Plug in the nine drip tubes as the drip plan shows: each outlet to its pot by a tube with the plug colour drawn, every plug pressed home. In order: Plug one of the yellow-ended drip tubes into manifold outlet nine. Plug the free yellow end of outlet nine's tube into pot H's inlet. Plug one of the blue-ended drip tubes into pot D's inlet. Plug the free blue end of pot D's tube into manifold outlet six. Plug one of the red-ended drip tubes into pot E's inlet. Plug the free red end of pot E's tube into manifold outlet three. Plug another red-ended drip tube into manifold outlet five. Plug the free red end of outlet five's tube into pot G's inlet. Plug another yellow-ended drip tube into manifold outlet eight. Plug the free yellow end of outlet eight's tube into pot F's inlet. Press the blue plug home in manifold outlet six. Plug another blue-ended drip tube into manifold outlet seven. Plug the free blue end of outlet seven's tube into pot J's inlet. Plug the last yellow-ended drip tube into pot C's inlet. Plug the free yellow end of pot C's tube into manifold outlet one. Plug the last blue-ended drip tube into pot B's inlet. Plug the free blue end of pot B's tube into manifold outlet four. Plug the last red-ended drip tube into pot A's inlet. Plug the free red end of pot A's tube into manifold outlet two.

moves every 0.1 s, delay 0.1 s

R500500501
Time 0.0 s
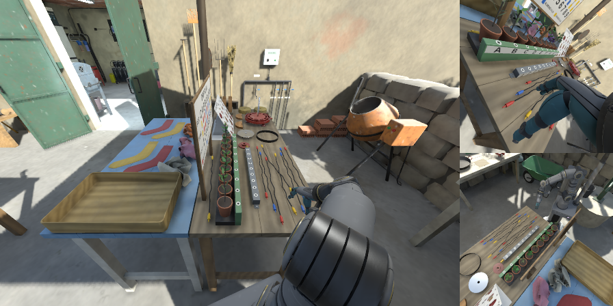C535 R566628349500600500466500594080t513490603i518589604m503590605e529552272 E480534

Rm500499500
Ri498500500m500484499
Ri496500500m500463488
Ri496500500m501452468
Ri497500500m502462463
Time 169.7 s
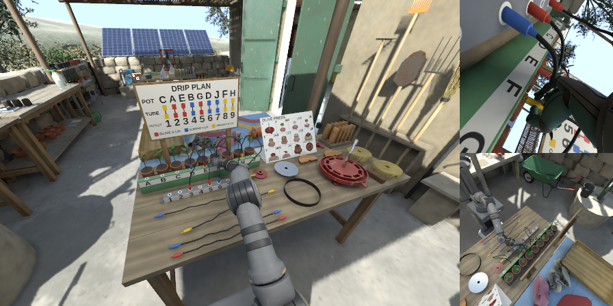C535 R481641436488527596401490491002t514529590i516548592m506538552e509592325 E480534

Rt502513494i502486492
Rt503514492i502485490
R501501500500500500500t503516492i501483489
hold
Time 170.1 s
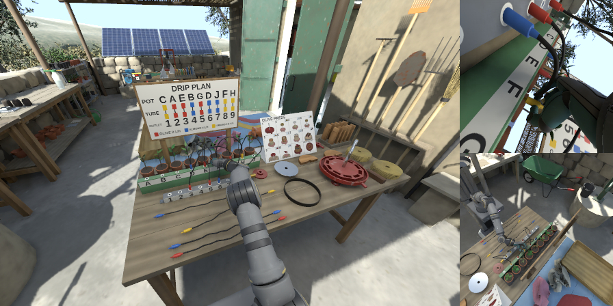C535 R481641436488527596401490491001t514529590i516548592m506538553e509592325 E480534

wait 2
R501502500
R501503500
R501505500
R501506501
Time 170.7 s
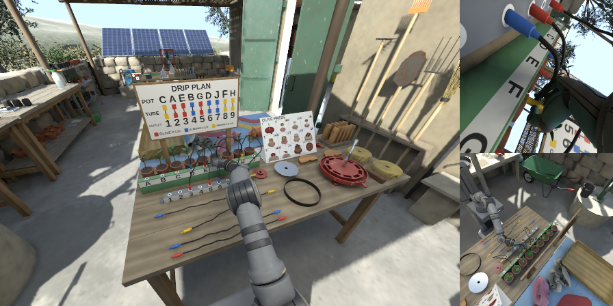C535 R481641436488527596401490490001t513530590i516548592m506538553e509592325 E480534

R501508501
R501509501
R501510500
R501510500
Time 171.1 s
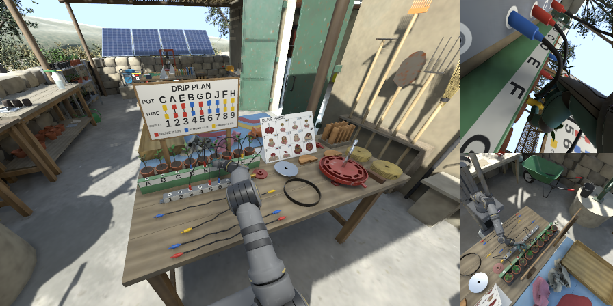C535 R481642436488526596401490490001t512530589i515548592m506538553e509593326 E480534

R501511501
R501511501
hold
hold
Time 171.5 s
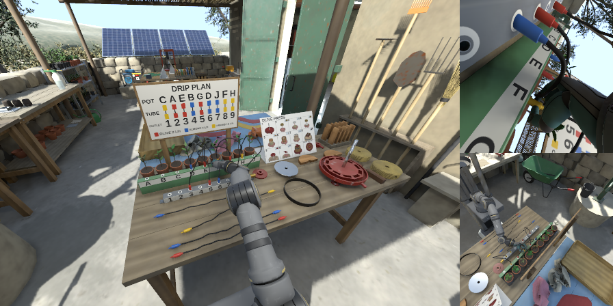C535 R481643436488526596401490490001t512530589i515548592m506538553e509594326 E480534

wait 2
R501507501t505514493i503484490
R501506501t504506497i502492495m500499503
R501505501t504497501i500503498m499500506
R501504500t503492502i499508499m499499508
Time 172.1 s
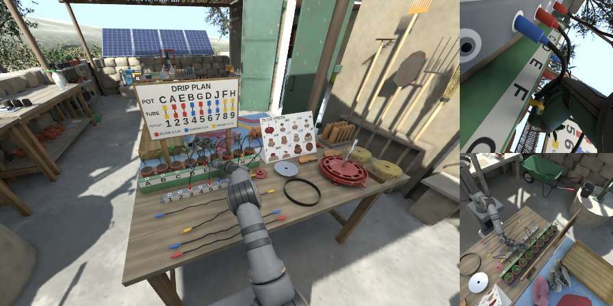C535 R481644436488526596401490491001t511530589i516549592m506537554e509594326 E480534

R501502496t503492502i498508499
R503497490500501500500t501493501i498507500m500499504
R509495479498504501500t500498500i499504500m500500502
R517494468495508502500e494465479
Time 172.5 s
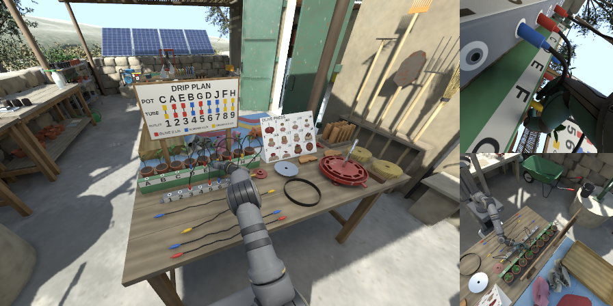C535 R482645434489527596401490491013t515522591i514558591m505536562e509593325 E480534

R528492455491513504500
R538490446487518506500i500499500
R545489441485522508500i500498500
R547490441484525509500i500497500
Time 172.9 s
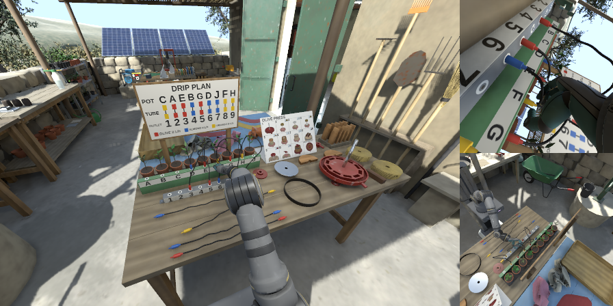C535 R491642421501536593401486506013t514522591i514559592m505537562e508580317 E480534

R546492447484528508500
R544495454484531507500
R543496462484533506500i501493498
R545496466483535507500i501485496
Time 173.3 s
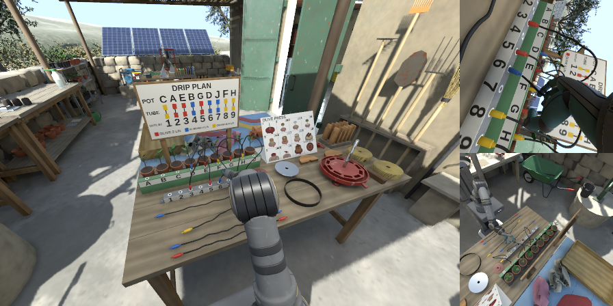C535 R504641405524551583409482537020t514522591i513572596m505537562e512566302 E480534

R546497469481534509500i501475493
R548500474479533512500i501464491
R548506483477531516500i501453489
R503497498502498500500t499492500i498454491 B500500500
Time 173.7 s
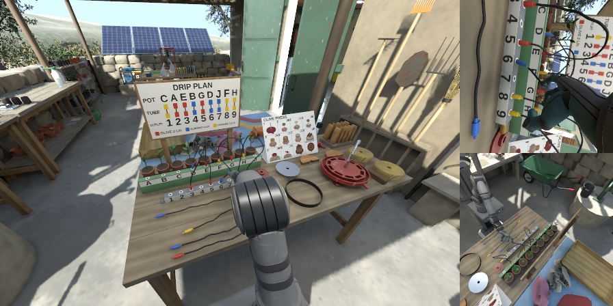C535 R513640398544568558428488568034t514522591i519600590m505537562e514558293 E480534

R495494501t499488500i497443495
Ri496439496
hold
Ri500457491
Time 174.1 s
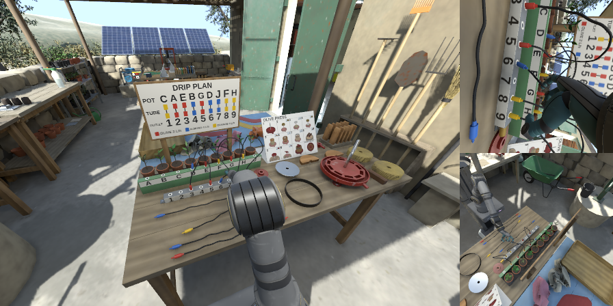C535 R513636404543565562424489564038t513512591i516587591m505537562e515555299 E480534

Ri500460490
R513497495
Ri502462490
R513496496
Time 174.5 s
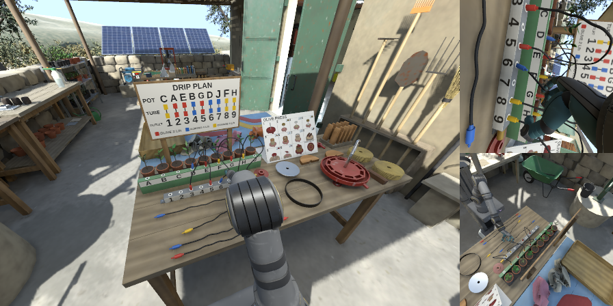C535 R512636404543565563424489563037t513510591i511582591m505537562e514555299 E480534

R513496496
R513496496
R513496496
R513497496
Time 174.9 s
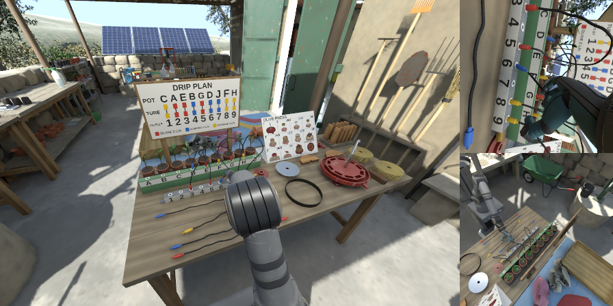C535 R511636405543565563424489563035t513510591i511579591m505537562e514556299 E480534

R512497496
R512497496
R513496496
hold
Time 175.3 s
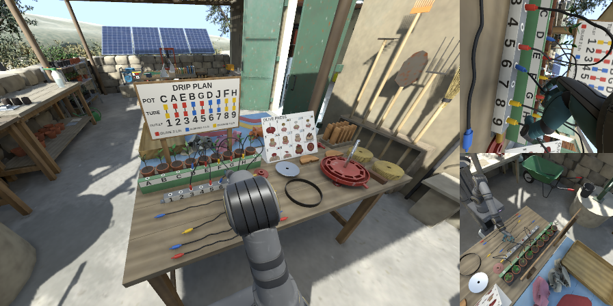C535 R511637405543565563424488564034t513510591i512576591m505537562e513556300 E480534

hold
hold
hold
hold
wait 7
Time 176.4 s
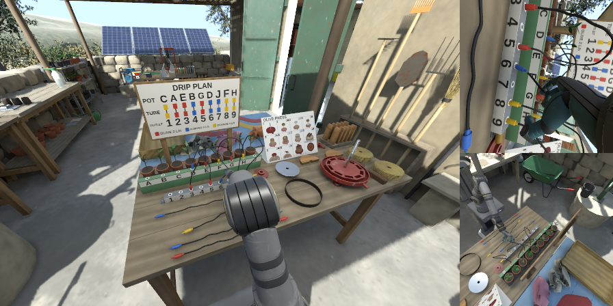C535 R511637406543564563424488564033t513510591i512575591m505537562e513556300 E480534

hold
hold
hold
hold
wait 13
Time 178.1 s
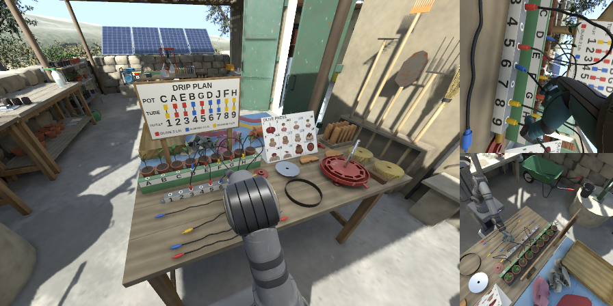C535 R511636406543564563424488564032t513510591i512573591m505537562e513556300 E480534

R512497496t500498501i503474493
R510497497t500493506i500477504
R508497499t500490512i497483516
R507497500t499485512i495494516
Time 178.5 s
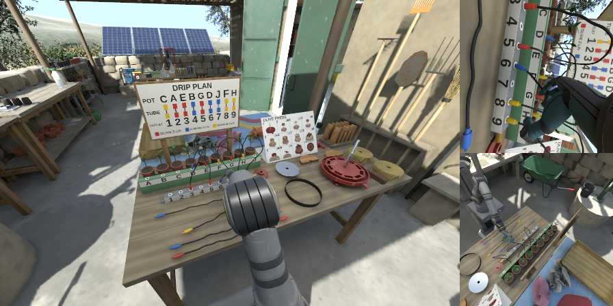C535 R508642400543565563424488564035t513506594i512572595m505537562e510562294 E480534

R505497501t500486507i496498507
R504498503t501491502i498492502
R502497504t500495499i499489501
R501497505i499490501
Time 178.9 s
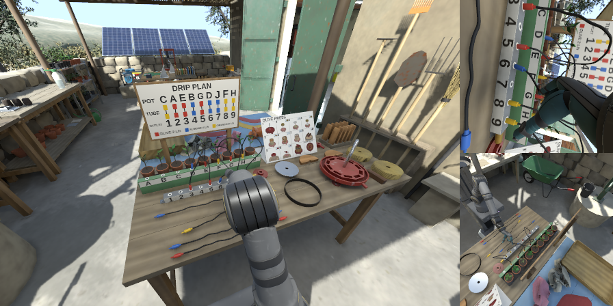C535 R507642401542565564424487564056t514491604i509584605m505537562e509563296 E480534

R501497505i499493501
R500497505i499495501
R499498505i500498500
R498497506i500500499
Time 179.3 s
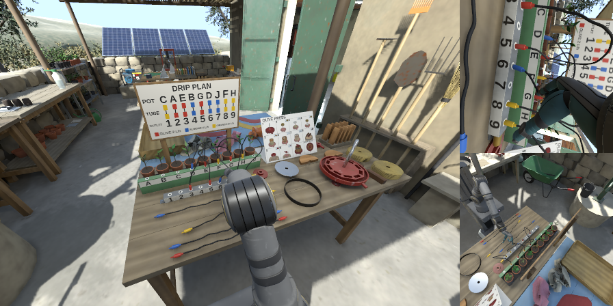C535 R506642403542565564424486564056t513489603i510580606m505537562e508563296 E480534

R498497506i500502499
R498498506i500504498
Ri500506498
Ri499508497
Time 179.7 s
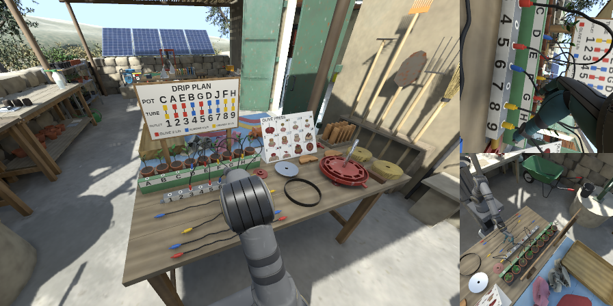C535 R504641404542565564424486564056t513489603i512580606m505537562e507564297 E480534

R500499502i499509497
Ri500509497
Ri500508497
Ri500506497
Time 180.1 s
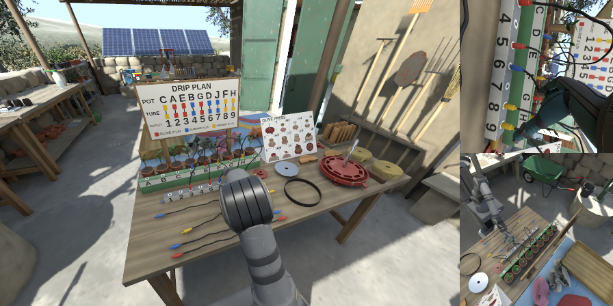C535 R504641405542565564425486564060t513489603i512587604m505537562e507564298 E480534

Ri500505498
hold
hold
hold
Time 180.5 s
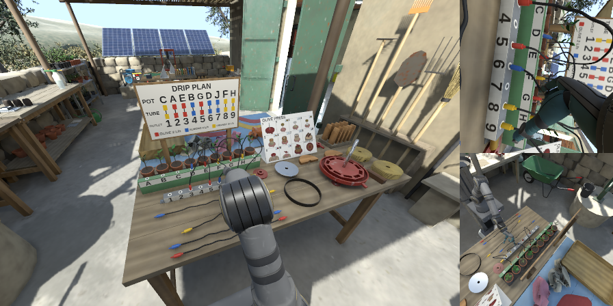C535 R504641405542565564425485564061t513489603i512590603m505537562e507564298 E480534

R500499500i501502499
R499498499
R498496498
R497495497i500502499
R497495496
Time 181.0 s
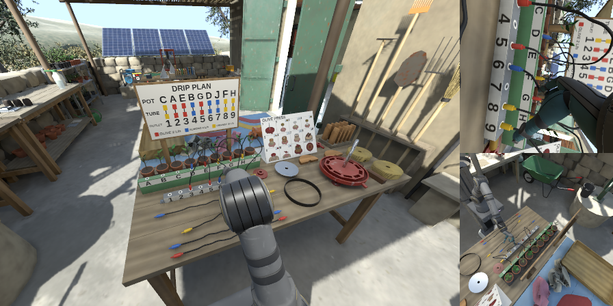C535 R504641404542565564425485564061t513489603i513589604m505537562e507564297 E480534

R497495496
R497495496
R497495496
R497494496i499504498
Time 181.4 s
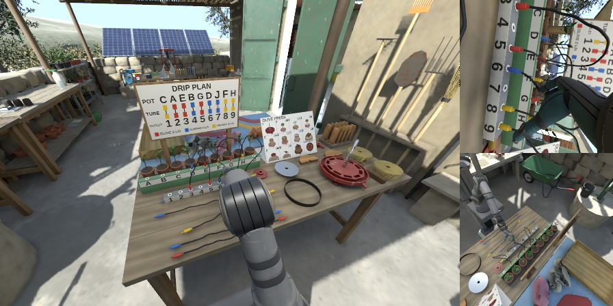C535 R503639403542565564425486564060t513489603i514588604m505537562e507563296 E480534

R497494496
R497494497i498504498
R497494496
R497494496i497504498
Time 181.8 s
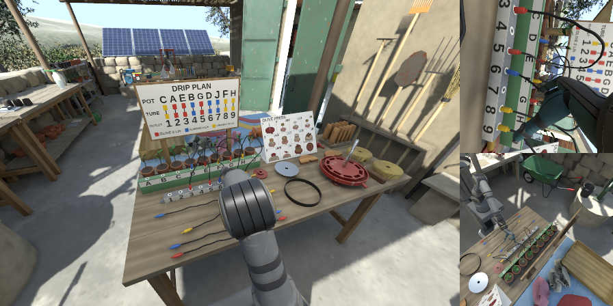C535 R501638402542565564424486564061t513489603i514589604m505537562e507562294 E480534

R497493496
R498493496
R502500501i496502499
hold
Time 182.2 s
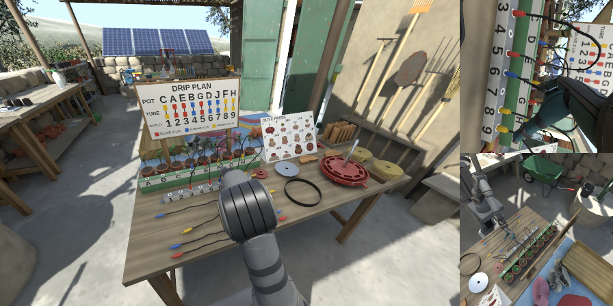C535 R500637400542565563424486564062t513489603i515591603m505537562e507561292 E480534

Ri495501499
hold
R501499500i496499500
hold
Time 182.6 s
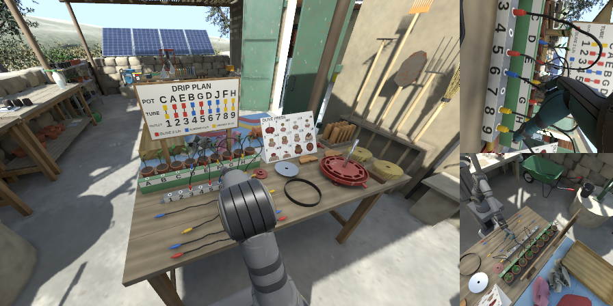C535 R501638401542565564424486564062t513489603i513591603m505537562e506562293 E480534

Ri497499500
R501500499501499500500i497499500
R502502498502496498500
R503504499504493496500
R503504500505489495500i498500500
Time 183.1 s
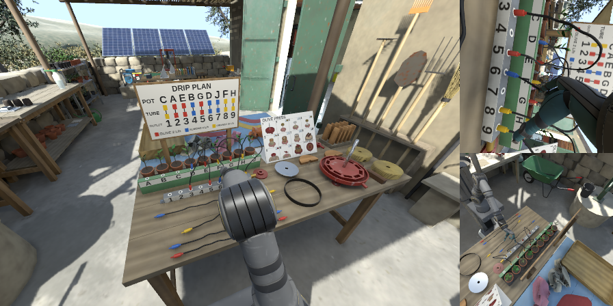C535 R501638401542564565424486563061t513489603i512589604m505537562e507562293 E480534

R503504501506487494500
R504504502507486493500
R504504502508485493500i501500500
R503504503508485493500
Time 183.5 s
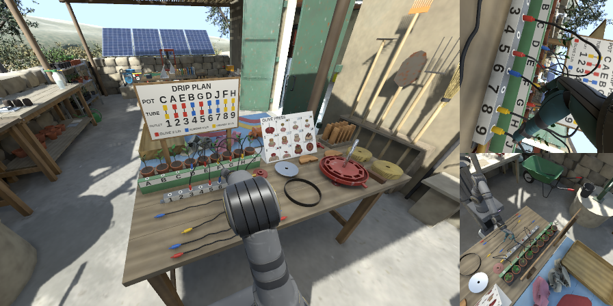C535 R502639401537557573416488553061t513489603i510589603m505537562e509562295 E480534

R503504503508484494500i502500500
R503504504508484494500i503501500
R504504504509484494500
R503504504509484494500i503501500
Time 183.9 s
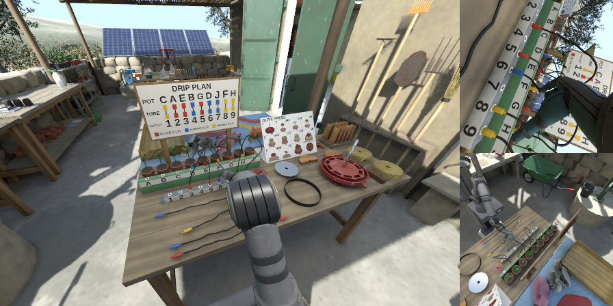C535 R502639403528548583408490537061t513489603i511589603m505537562e510563298 E480534

R503504504510484495500
R503504504510484495500
R503504505510484496500i502500500
R502503505510484496500
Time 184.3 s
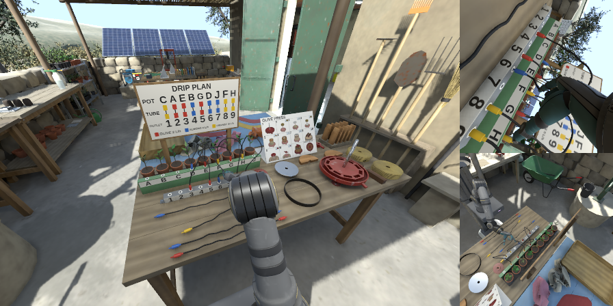C535 R503640404516537591402493520061t513489603i513589603m505537562e511566303 E480534

R503503505511484497500
R503503505511484497500i501500500
R502503506511483497500
R502502506511483498500i501500500
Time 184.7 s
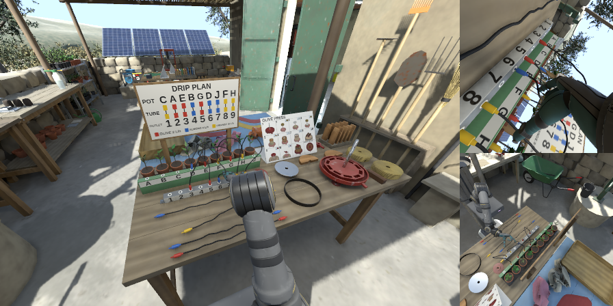C535 R503641406501526596400495502061t513489603i513589603m505537562e511570309 E480534

R502502507511483498500i501499500
R502501506511484499500i501498501
R501501506509486499500i501497501
R501501504507490500500i501496501
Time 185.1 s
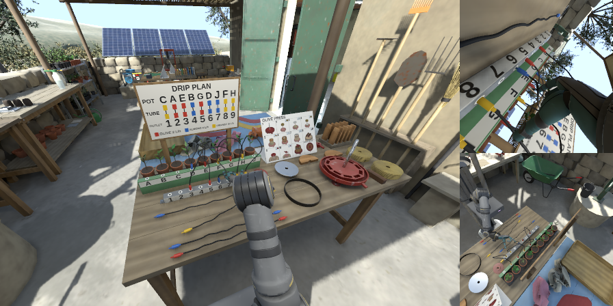C535 R503641408483515598401498484060t513489603i513588604m505537562e513577316 E480534

Ri501495501
R501500501502497500500
Ri500496501
hold
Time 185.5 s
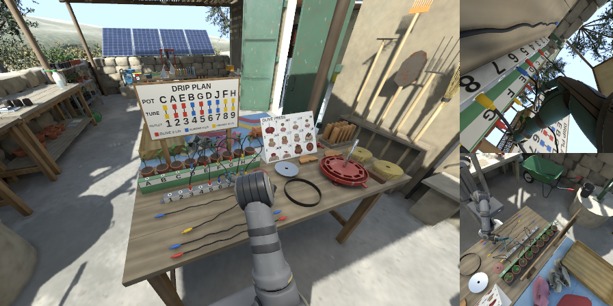C535 R503641409475509596403499475058t513489603i514583605m505537562e515580319 E480534

Ri500497501
Ri500497501
hold
hold
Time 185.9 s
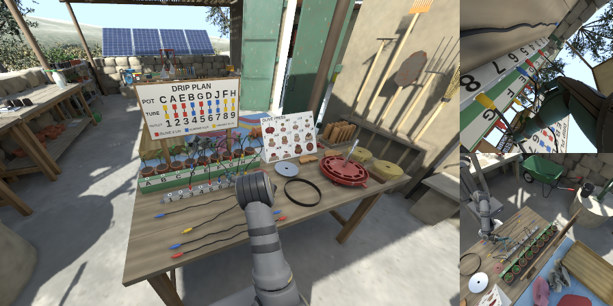C535 R503641409475509596403500475056t513489603i513580606m505537562e515580319 E480534

hold
hold
Ri501500500
Ri501501500
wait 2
Ri500501499
Ri500501499
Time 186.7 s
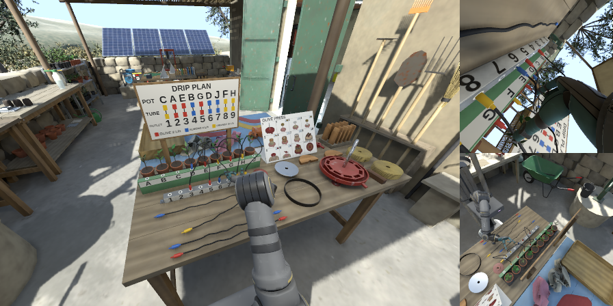C535 R503641409475509596403500475056t513489603i513579606m505537562e515580319 E480534

Ri500502499
hold
Ri500501500
Ri501500500
Ri501499501
Ri501498501
hold
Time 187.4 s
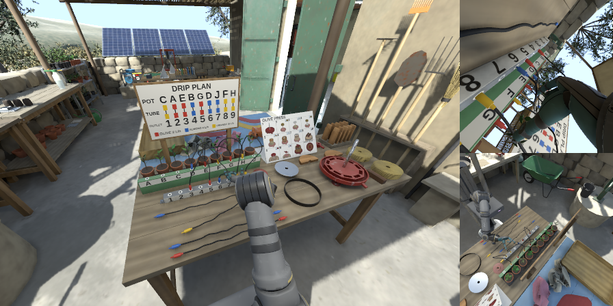C535 R503641409475509596403499475056t513489603i513580606m505537562e515580319 E480534

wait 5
Ri500501500
hold
hold
hold
Ri501501499
hold
Ri501502499
hold
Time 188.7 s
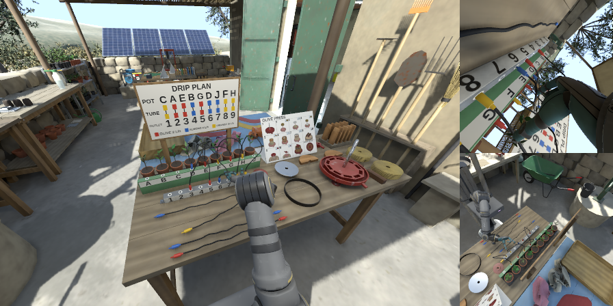C535 R503641409475509596403500475056t513489603i513580605m505537562e515580319 E480534

Ri500501500
Ri500500501
Ri500499501
Ri501498501
Ri501498500
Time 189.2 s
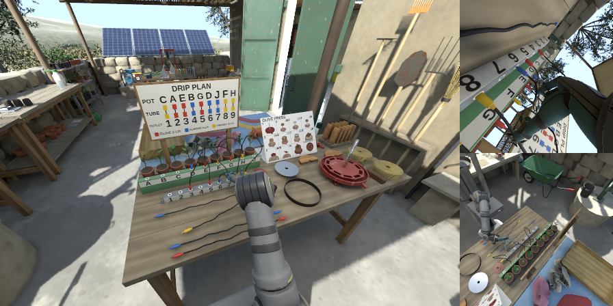C535 R503641409475509596403499475057t513489603i513581606m505537562e515580319 E480534

Ri501499500
Ri501501500
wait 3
Ri500501499
hold
Ri500502499
hold
